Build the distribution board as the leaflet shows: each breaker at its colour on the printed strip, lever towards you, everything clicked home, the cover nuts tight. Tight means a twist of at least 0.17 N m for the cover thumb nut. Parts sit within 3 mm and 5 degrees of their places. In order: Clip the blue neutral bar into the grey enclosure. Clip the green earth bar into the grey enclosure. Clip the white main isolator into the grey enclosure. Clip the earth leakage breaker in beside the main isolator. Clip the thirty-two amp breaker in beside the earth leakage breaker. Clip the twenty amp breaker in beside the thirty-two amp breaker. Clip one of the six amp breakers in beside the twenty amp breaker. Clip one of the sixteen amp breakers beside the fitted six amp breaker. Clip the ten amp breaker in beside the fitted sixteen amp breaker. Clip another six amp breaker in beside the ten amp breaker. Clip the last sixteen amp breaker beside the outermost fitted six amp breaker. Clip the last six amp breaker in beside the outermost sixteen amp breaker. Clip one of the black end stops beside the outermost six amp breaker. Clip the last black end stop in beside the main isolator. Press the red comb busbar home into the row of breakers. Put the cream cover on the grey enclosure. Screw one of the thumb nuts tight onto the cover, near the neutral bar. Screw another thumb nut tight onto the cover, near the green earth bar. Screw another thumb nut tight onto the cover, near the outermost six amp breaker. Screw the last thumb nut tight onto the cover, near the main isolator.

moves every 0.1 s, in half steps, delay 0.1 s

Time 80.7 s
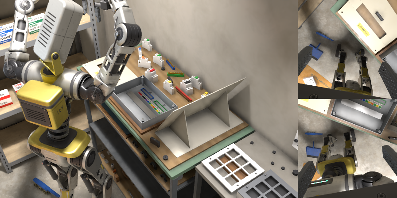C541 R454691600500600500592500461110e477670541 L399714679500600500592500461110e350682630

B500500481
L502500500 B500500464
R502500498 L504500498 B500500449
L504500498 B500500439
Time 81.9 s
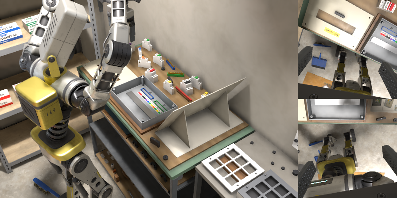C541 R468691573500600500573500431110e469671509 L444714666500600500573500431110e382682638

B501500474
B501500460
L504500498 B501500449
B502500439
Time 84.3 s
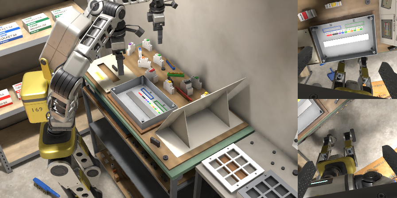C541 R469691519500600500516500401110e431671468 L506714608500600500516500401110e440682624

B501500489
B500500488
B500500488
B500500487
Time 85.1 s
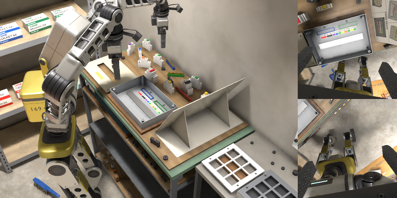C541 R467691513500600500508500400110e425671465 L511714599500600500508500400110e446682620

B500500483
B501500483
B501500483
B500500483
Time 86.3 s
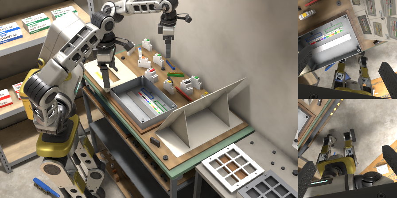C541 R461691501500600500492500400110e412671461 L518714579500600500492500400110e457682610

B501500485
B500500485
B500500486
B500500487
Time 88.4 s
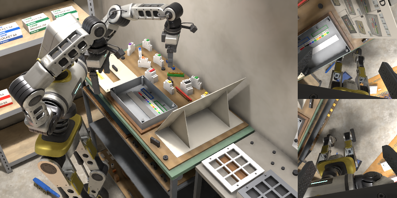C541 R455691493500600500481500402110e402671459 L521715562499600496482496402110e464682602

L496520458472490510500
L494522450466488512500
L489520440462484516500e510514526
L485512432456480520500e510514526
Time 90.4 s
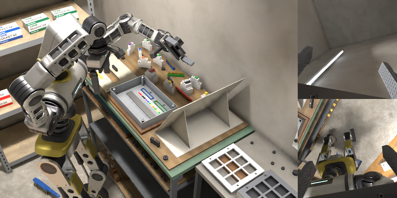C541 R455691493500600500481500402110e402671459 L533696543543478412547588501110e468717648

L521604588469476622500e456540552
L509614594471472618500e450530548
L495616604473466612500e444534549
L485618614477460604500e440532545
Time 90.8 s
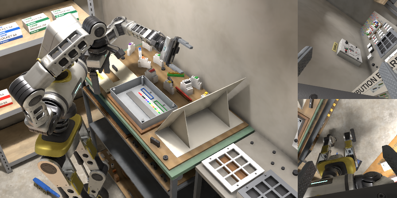C541 R455691493500600500481500402110e402671459 L536719564566511426460589478110e459726659

L475616622479454598500e436524541
L465610628481448592500e436524537
L453602630485442584500
L443594631487438578500
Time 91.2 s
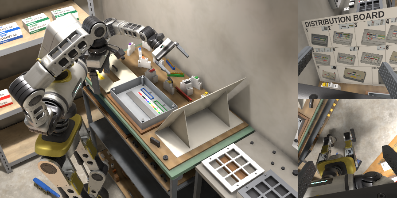C541 R455691493500600500481500402110e402671459 L530744591567551446426538444110e444733668

L431584627489438572500
L421572621493438568500
L413562611497438562500
L409550601499440556500
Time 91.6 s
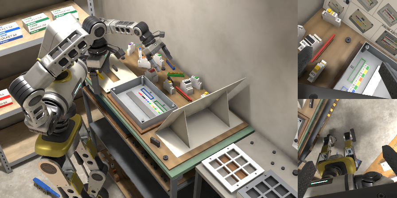C541 R455691493500600500481500402110e402671459 L513761618552580469452497413110e429736674

Re502500500 L407540591500442550500e444494507
L409530579502446546500
L413522569504450542500
L419514561506454536500
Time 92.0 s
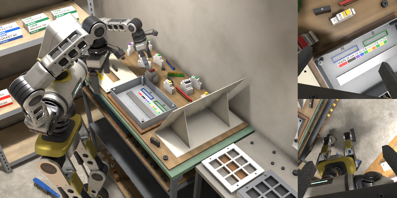C541 R455691493500600500481500402110e402671459 L493769636528595486495487401110e416735675

L424508551506460530500
L434504543506466526500
L444500533506470522500
L454500526506476518500
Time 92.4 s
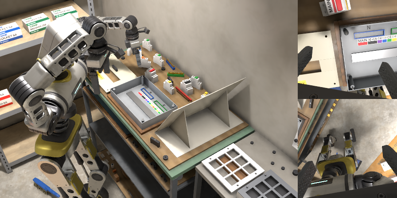C541 R455691493500600500481500402110e402671459 L477771647509600496527494404110e408734675

L464500518504482514500
L476498512502488510500
L488498506502494504500
L496500502
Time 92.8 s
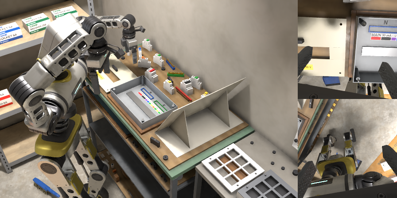C541 R455691493500600500481500402110e402671459 L470770650500600499539499408110e404733675

hold
hold
L522500518
L544500536502500496500
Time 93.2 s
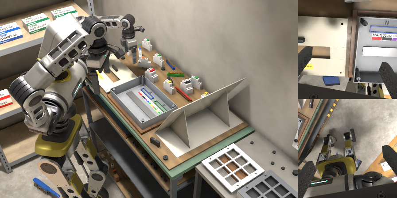C541 R455691493500600500481500402110e402671459 L470770651501600500539500408110e403733675

L568502551504500494500
L587500565504500492500
L595500571504500490500
L597500573504500490500
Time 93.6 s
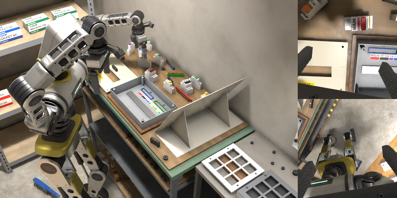C541 R455691493500600500481500402110e402671459 L486771663505600502539500408110e413733675

L597498575506500490500
L597500575506500490500
L597502575506500490500
L597508573506500490500
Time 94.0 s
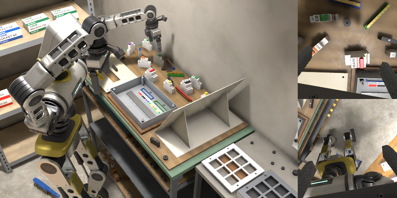C541 R455691493500600500481500402110e402671459 L507771679511599505539500408110e429735674

L587528565506500490500
L573550555504500490500
L550570540
L530582524504500496500
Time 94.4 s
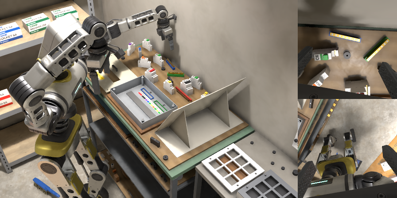C541 R455691493500600500481500402110e402671459 L524779692517598507539499408110e445738668

L516588512
L506590506e502512500
L502580500e498512498
L500560500
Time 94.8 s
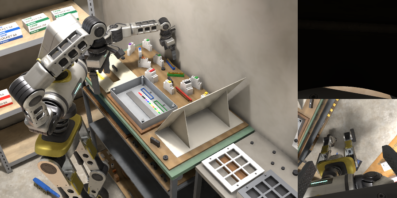C541 R455691493500600500481500402110e402671459 L527798695518598508539501408110e449741666

L498534500
L500510500
hold
hold
hold
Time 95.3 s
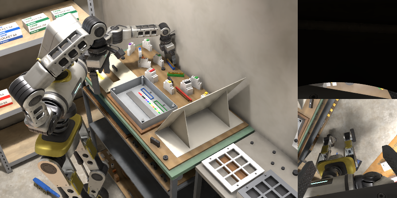C541 R455691493500600500481500402110e402670458 L527804694519598508539500408110e449744666

L502524500
L502548500
L502554500500500498500
L500544500
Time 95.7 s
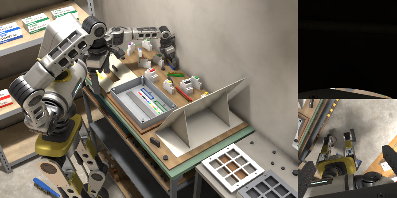C541 R455691493500600500481500402110e402670458 L527811695519598508539500408110e450745665

L498524500
L500508500
hold
L500500500500500500496
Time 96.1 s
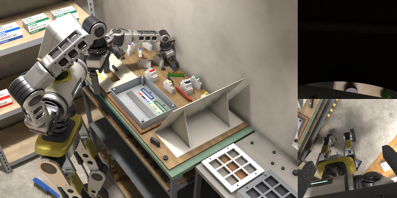C541 R455691493500600500481500402110e402670458 L527816694519598508539500408110e450747665

hold
hold
L500500500500500500460
L500500500500500500460
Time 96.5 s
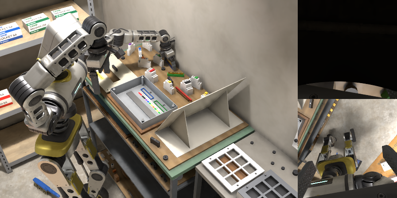C541 R455691493500600500481500402110e402670458 L527816694520598508539500408099e450747665

L500500500500500500490
L500500500500500500490
L500500500500500500490
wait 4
L500470500
L498438498
L492414486500498500500
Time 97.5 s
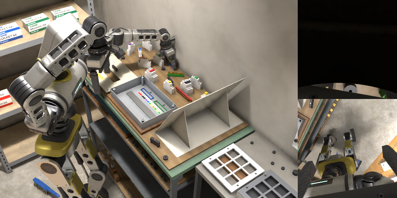C541 R455691494500600500481500402110e402670458 L527811694520598508539500408099e450747665

L484406468
L469418442500496502500
L455440416498494502500
L447468396498492500500
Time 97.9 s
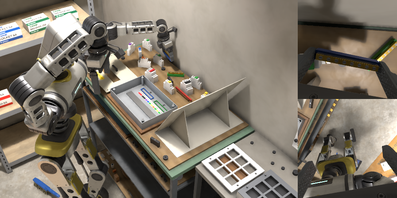C541 R455691493500600500481500402110e402670459 L522793685519598509541501409099e442740670

L441490389498492500500
L439500385498492502500
L439504385498492502500
L439504385498492500500
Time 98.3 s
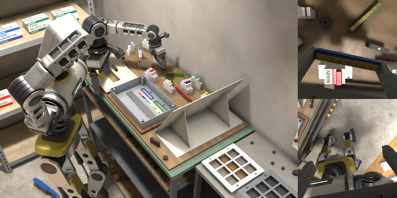C541 R455691493500600500481500402110e402670459 L509790661519598510547500412099e430735673

L439504385498492500500
L441516387498492502500
L447532394498492502500
L459554418498494502500
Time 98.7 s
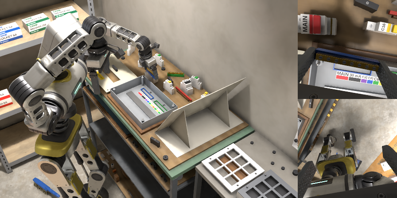C541 R455691493500600500481500402110e402670459 L496793637518598511552500415099e428734674

L472570446500496500500
L484574470
L492564486
L498538496
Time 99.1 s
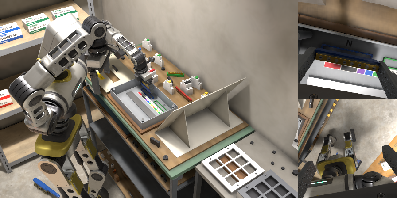C541 R455691493500600500481500402110e402670459 L491807626518598512555500416099e434738673

hold
hold
L498498500
L500500500
L500508500
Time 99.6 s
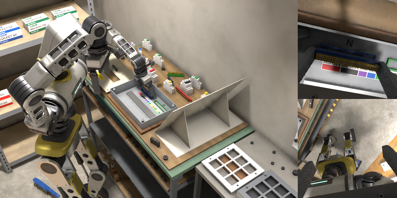C541 R455691493500600500481500402110e402670458 L491810626518598512555500416099e434739672

L498516500498500502500
L498520500
L500522500500500500500
L502524500
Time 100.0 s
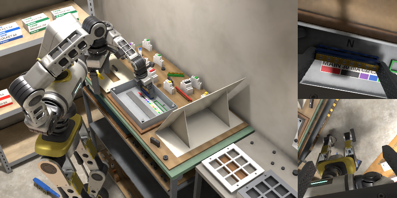C541 R455691493500600500481500402110e402670458 L491814626517598511555500416099e435740672

L500526500
L500524500
hold
hold
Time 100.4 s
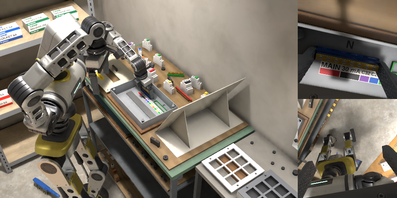C541 R454691493500600500481500402110e402670458 L491815626518598512555500416099e436741672

hold
L498510500
L498500500
L498496498
hold
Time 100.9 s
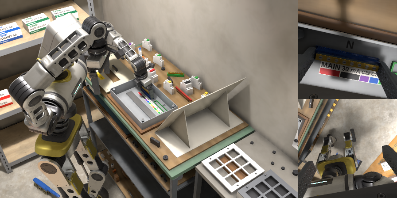C541 R455691493500600500481500402110e402671458 L491815626518598511555500416099e435741672

hold
hold
L498496500500500502511
hold
hold
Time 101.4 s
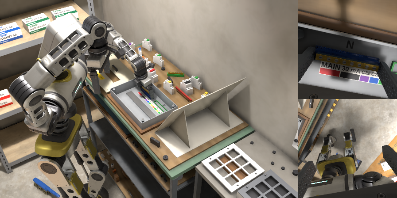C541 R455691494500600500481500402110e402670459 L491814626518598512554500416110e435741672

hold
L500496500
L502472500
L504444504500502500500
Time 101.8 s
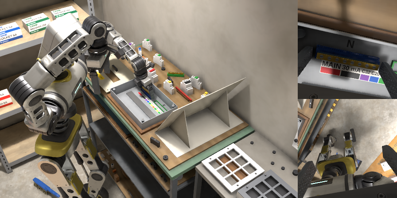C541 R455691493500600500481500402110e402670459 L491814626517598511555500416110e435740672

L516424518500508502500
L532420532500514506460
L554436554498524510460
L575456573498534512460
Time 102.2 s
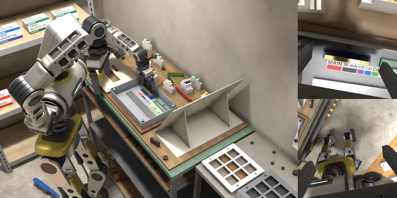C541 R455691493500600500481500402110e402670459 L494799630516598511550501413105e433737673

L585478583498540514460
L589494585498544514500
L589502585498544512500
L585506583498540510500
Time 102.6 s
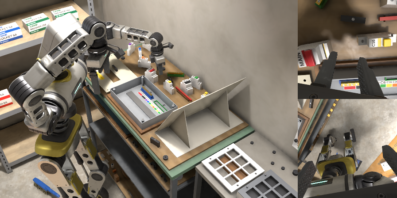C541 R455691493500600500481500402110e402670458 L512792647508600505523503403034e440740670

L575516573498536508500
L567530565500532506500e570514455
L554540554500526506500e568510451
L536552536500518504500e548512460
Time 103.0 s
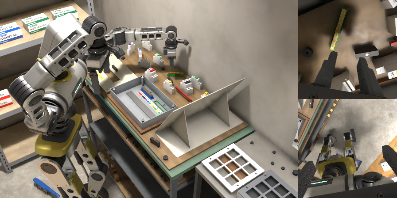C541 R455691493500600500481500402110e402670458 L528796663501600500496500400034e456745662

L518554520502510502500
L508532510
hold
hold
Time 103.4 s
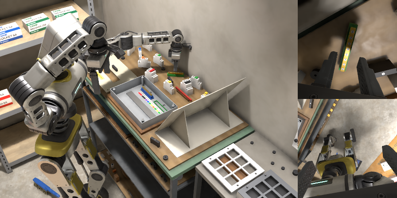C541 R455691493500600500481500402110e402670458 L534805668499600499487499401034e463748655

L500524500502500498500
L500548500
L500554500
L500544500
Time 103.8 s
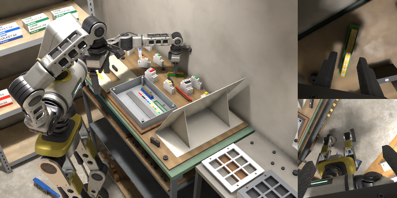C541 R455691493500600500481500402110e402670458 L534810668500600500487500401034e463750655

L500524500
hold
L500500500
L500500500500500500490
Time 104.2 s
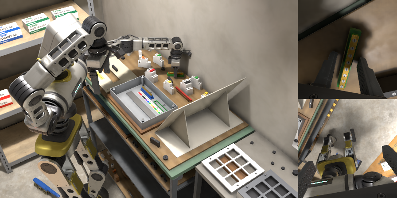C541 R455691493500600500481500402110e402670458 L534816668500600500487500401034e463752654

hold
hold
hold
L500500500500500500476
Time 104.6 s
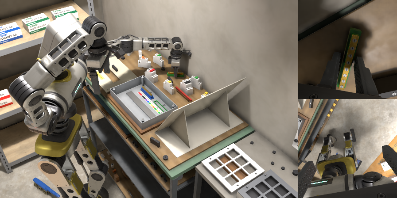C541 R455691493500600500481500402110e402670458 L534816668500600500487500401024e463752654

hold
hold
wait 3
L500472500
L500442498500502500500
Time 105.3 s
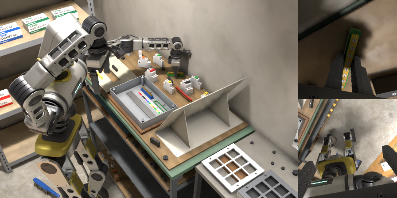C541 R455691493500600500481500402110e402670458 L534816668500600500487500401014e463752654

L496418486500506500500
L490408470500510500500
L479416442500520500500
L469438416500530500500
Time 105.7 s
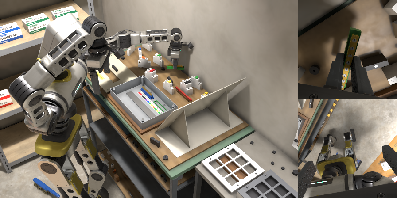C541 R455691493500600500481500402110e402670458 L532798663501600501481501402014e461747657

L463466396500536500500
L459488386498540502500e484494512
L459498380498542502500
L459500380498542502500
